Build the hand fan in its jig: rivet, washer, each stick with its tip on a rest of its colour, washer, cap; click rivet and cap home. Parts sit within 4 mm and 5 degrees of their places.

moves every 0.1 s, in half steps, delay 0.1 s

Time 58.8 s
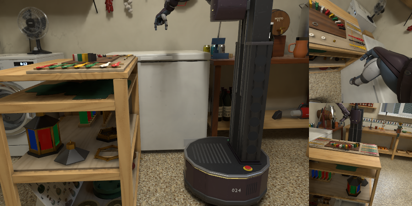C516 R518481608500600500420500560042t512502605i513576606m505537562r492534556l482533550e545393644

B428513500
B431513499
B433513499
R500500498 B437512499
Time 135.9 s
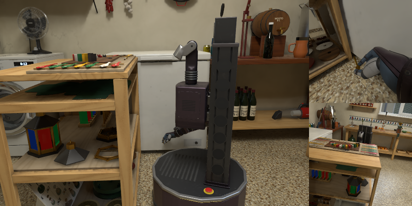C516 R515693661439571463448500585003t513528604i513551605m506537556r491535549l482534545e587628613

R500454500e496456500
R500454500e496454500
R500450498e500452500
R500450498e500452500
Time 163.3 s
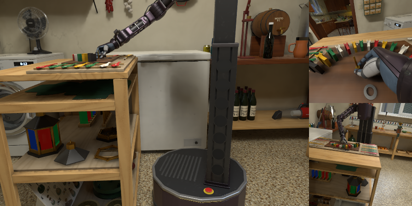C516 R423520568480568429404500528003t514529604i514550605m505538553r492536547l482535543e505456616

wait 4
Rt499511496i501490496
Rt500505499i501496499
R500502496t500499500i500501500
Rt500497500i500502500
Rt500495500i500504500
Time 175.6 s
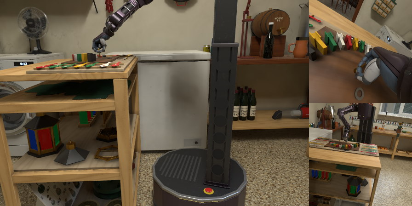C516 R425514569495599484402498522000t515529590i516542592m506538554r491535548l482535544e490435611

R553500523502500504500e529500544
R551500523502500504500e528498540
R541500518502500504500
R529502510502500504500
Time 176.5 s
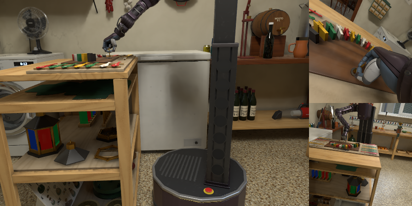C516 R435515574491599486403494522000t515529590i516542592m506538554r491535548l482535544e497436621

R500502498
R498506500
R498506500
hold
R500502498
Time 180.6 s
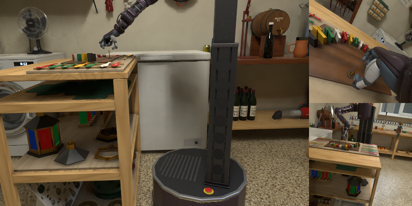C516 R435507575487599489403490521029t513511591i513568591m505537562r491534555l481534549e497431623

R502480496509500514500
R502492498504500508500
hold
hold
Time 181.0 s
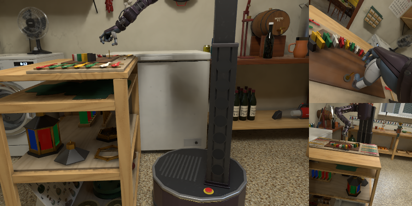C516 R435504575480598493404482520029t513511591i513568591m505537562r491534555l481534549e498432623

hold
Rt504501501i500503501m500500501
Rt524514503i500515505m499499513r500498505l501500501
Rt540531497i502532504m498524538r499507529l500500514
Rt542548485i507544493m498568537r496543545l494518535
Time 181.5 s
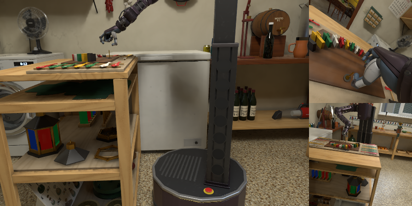C516 R435504575480598493404482520026t535522594i513583597m505537578r491532564l482533552e498432623

Rt523556473i507536486m499586513r494581526l484553532
Rt497550472i507517490m500567490r495581498l484568508
Rt487532480i504507493l487550492
Rt488515491i502504497m500510492l497521488
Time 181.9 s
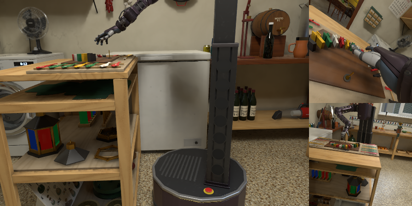C516 R435504575480598493404482520028t558578567i521617585m503620594r486612591l467589583e498432623

Rt493506497i501503497m500506495r500505495l501507494
R500500496502500502500t495502500i501502498m500505495l501504495
R498506496502500506500t497501501
R494514496507500510500i500501498l500502498
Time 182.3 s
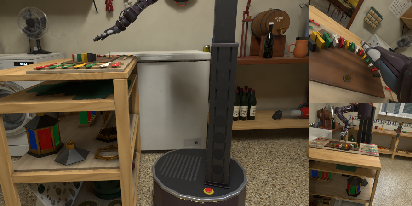C516 R435504575479598493404481520024t547587562i522619584m503628586r485622582l467602573e497432623

R492524496509498516500i500499500
R488534495513498521500
R486544495516498527500i500503497
R486546493516498527500e500556466
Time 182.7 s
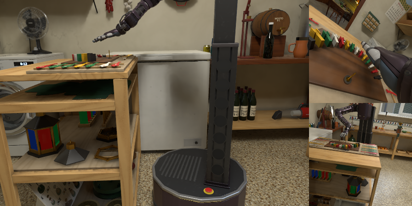C516 R432509575469595499406469517023t547587563i522616587m503629585r485622582l466604571e498441619

R488548493514498525500e502552466
R492544492509498519500i500500499e502544468
R496542494507500512500i500500499
R498532498504500506500
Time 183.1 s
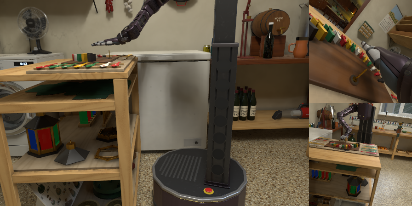C516 R429519574454589506412454513024t547587563i522618585m503629585r485622582l466603571e498449613

R500522498i500499500
R500512498i500503496
hold
hold
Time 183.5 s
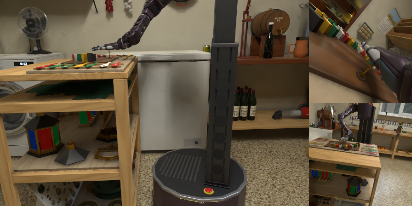C516 R429522574453588507413453513024t547587563i522618585m503629585r485622582l466603571e499452612

hold
Ri500499500
Ri501502497
hold
hold
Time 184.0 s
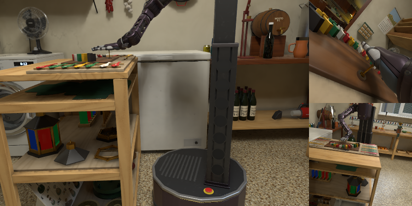C516 R429522574453588507413453513024t547587563i522618585m503629585r485622582l466603571e499452612

R502502500
R502506500
R504510500500502500500
R502508498
R502506498
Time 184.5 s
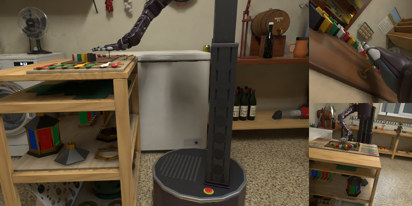C516 R429524574453588507413453513024t547587563i522618585m503629585r485622582l466603571e499453611

R500504496
R500506498
R500504498
R502504498
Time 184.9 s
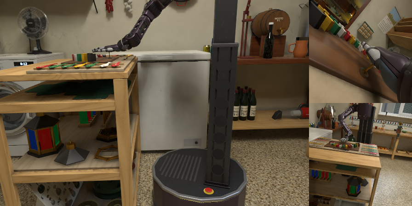C516 R429525574453588507413453513024t547587563i522618585m503629585r485622582l466603571e499454610

R502504498
R502506498
R500506498
hold
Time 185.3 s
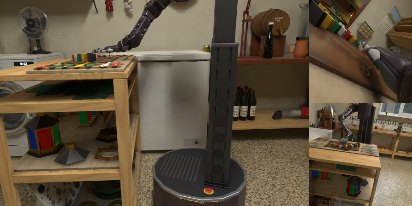C516 R429526574453588507413453513024t547587563i522618585m503629585r485622582l466603571e500454610

R500506498
hold
R500506498
R500506498
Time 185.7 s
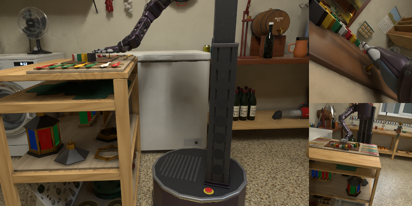C516 R429527574453588507413453513024t547587563i522618585m503629585r485622582l466603571e500455610

hold
hold
hold
hold
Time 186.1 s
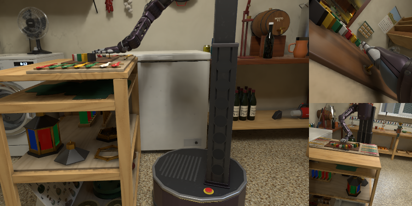C516 R429527574453588507413453513024t547587563i522618585m503629585r485622582l466603571e500455609

hold
hold
hold
hold
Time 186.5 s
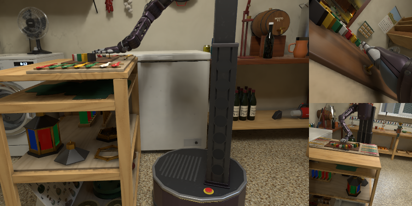C516 R429527574453588507413453513024t547587563i522618585m503629585r485622582l466603571e500455609

hold
hold
hold
hold
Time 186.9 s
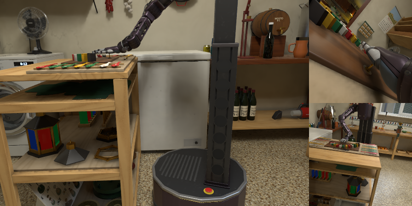C516 R429527574453588507413453513024t547587563i522618585m503629585r485622582l466603571e500455609

hold
hold
hold
R500502500
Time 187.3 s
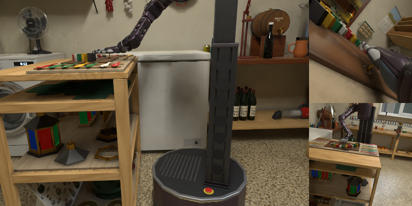C516 R429527574453588507413453513024t547587563i522618585m503629585r485622582l466603571e500455609

R498502502
R496504504
R494504504
hold
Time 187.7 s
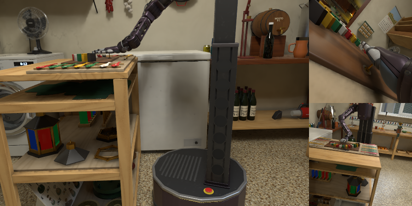C516 R429527575453588507413453513024t547587563i522618585m503629585r485622582l466603571e500455610

hold
hold
R500502500
hold
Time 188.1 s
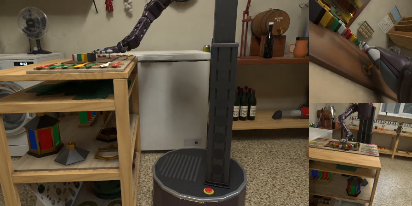C516 R429527575454588507413453513024t547587563i522618585m503629585r485622582l466603571e500455610

hold
hold
hold
hold
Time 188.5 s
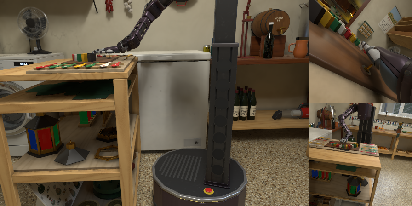C516 R429527575453588507413453513024t547587563i522618585m503629585r485622582l466603571e500455610

hold
hold
hold
hold
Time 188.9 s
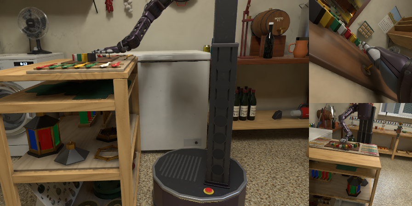C516 R429527575453588507413453513024t547587563i522618585m503629585r485622582l466603571e500455610

hold
hold
hold
hold
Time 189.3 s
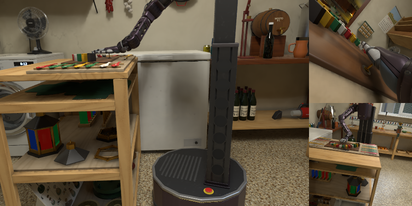C516 R429527575453588507413453513024t547587563i522618585m503629585r485622582l466603571e500455610

hold
R500504500
R498506500
R498508500
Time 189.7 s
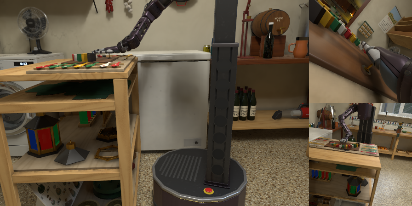C516 R428527575453588507413453513024t547587563i522618585m503629585r485622582l466603571e500455610

R500510498
R500512498
hold
R500512500
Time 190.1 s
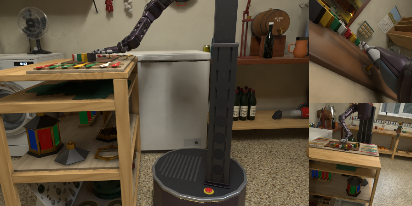C516 R428527575453588507413453513024t547587563i522618585m503629585r485622582l466603571e500455609

R500512500
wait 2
R500514500
R500516500e498504492
R500520500
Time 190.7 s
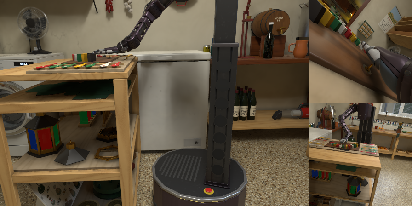C516 R428527575454588507413453513024t547587563i522618585m503629585r485622582l466603571e500455609

R500522500
R500524500
R500526500
hold
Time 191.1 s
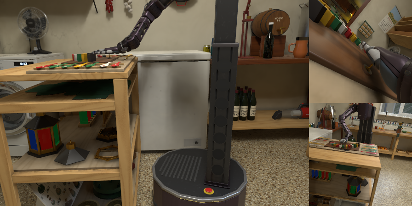C516 R428528575454588507413453513024t547587563i522618585m503629585r485622582l466603571e499455609

hold
hold
R498518500
R498512500
R498500500
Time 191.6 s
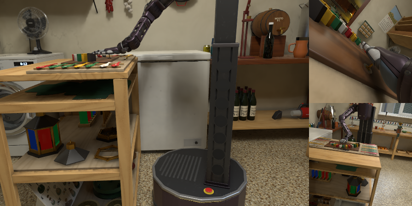C516 R429528575454588507413453513024t547587563i522618585m503629585r485622582l466603571e499455609

R498486500500500500500
R500470500498498498500
R502454500496498492500e494460530
R508450500489498481500e490444537
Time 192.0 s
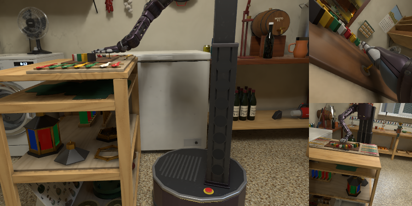C516 R429524575455589506412455513024t547587563i522618585m503629585r485622582l466603571e499451613

R512450499484498471500e490436539
R514450499480496463500e490426539
R516450499480496461500e488420533
R518452499480496461500
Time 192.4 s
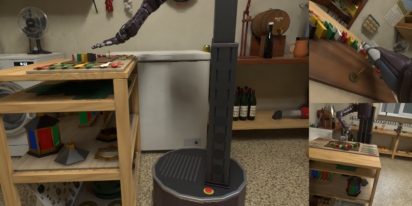C516 R431515575474596496405475515024t547587563i522618585m503629585r485622582l466603571e497438620

R516458497480496465500
R512470497484498473500
R508480498491498482500
R504490498495500490500
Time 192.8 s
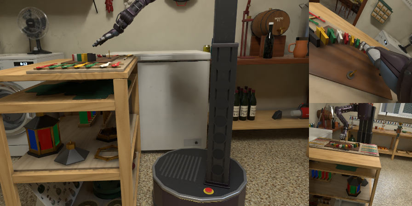C516 R435508575494599484401497515024t547587563i522618585m503629585r485622582l466603571e495427622

hold
hold
hold
Rt502498501i499501499m500499501
Rt516484509i497495505m500485512r500493507l500499501
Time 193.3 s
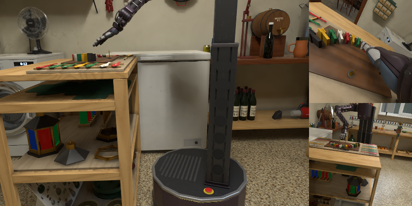C516 R435507575497598482401500515024t547587563i522618585m503629585r485622582l466603571e495426622

Rt518460525i493483514m500440518r502461519l502483513
Rt501436537i492474518m501414492r504424505l509447512
Rt464423534i493476514m502427468r506423472l514433488
Rt450436519m502464463r505450458l512449468
